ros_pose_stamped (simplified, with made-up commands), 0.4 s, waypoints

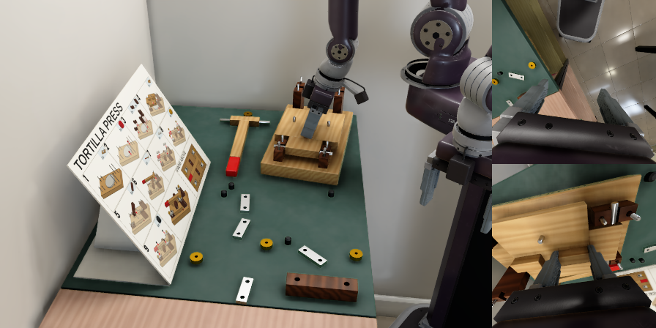R 139 -440 948, 12 -24 -96, 89 46 0, 52. L 350 14 1056, 0 0 -100, 0 100 0, 94. Base. Camera 1078 224 1602, -60 -57 -56, -68 73 -1
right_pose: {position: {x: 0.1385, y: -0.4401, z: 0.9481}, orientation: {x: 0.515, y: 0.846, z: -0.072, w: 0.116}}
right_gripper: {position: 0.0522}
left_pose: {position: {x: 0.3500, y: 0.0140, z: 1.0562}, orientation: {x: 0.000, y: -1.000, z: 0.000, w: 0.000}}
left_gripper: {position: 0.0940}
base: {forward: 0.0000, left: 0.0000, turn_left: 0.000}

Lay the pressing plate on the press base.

right_pose: {position: {x: 0.1384, y: -0.4402, z: 0.9481}, orientation: {x: 0.515, y: 0.846, z: -0.072, w: 0.116}}
right_gripper: {position: 0.0672}
left_pose: {position: {x: 0.3500, y: 0.0143, z: 1.0562}, orientation: {x: 0.000, y: -1.000, z: 0.000, w: 0.000}}
base: {forward: 0.0000, left: 0.0000, turn_left: 0.001}
